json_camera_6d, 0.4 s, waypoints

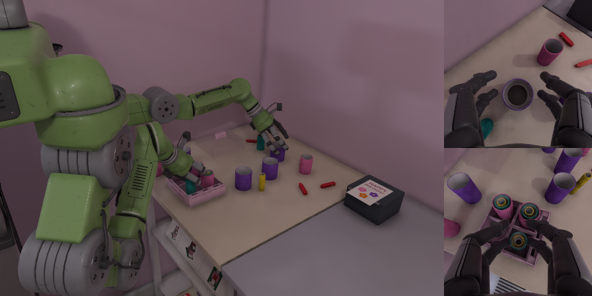R -93 85 1070, 34 42 84, 84 26 -47, 27, tips 18 -21 147, 18 21 147, -18 22 147, -18 -22 146. L 221 -17 1278, 63 73 26, -17 46 -87, 73, tips 18 45 147, 18 -44 147, -18 -44 147, -18 45 146. Base. Camera 654, 1 -88 -47
{"right": {"position": [-0.093, 0.085, 1.070], "rotation": [0.412, -0.871, 0.268, 0.845, 0.255, -0.471], "gripper": 0.027, "thumb": [0.018, -0.021, 0.147], "index": [0.018, 0.021, 0.147], "middle": [-0.018, 0.022, 0.147], "ring": [-0.018, -0.022, 0.146]}, "left": {"position": [0.221, -0.017, 1.278], "rotation": [0.756, -0.502, -0.420, -0.174, 0.464, -0.868], "gripper": 0.073, "thumb": [0.018, 0.045, 0.147], "index": [0.018, -0.044, 0.147], "middle": [-0.018, -0.044, 0.147], "ring": [-0.018, 0.045, 0.146]}, "base": [0.000, 0.000, 0.000]}

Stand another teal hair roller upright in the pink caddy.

{"right": {"position": [-0.093, 0.088, 1.071], "rotation": [0.411, -0.871, 0.268, 0.845, 0.255, -0.470], "gripper": 0.027, "thumb": [0.018, -0.021, 0.147], "index": [0.018, 0.021, 0.147], "middle": [-0.018, 0.017, 0.145], "ring": [-0.018, -0.016, 0.145]}, "left": {"position": [0.221, -0.017, 1.278], "rotation": [0.756, -0.502, -0.420, -0.173, 0.466, -0.868], "gripper": 0.072, "thumb": [0.018, 0.044, 0.147], "index": [0.018, -0.044, 0.147], "middle": [-0.018, -0.045, 0.147], "ring": [-0.018, 0.044, 0.147]}, "base": [0.000, 0.000, 0.000]}
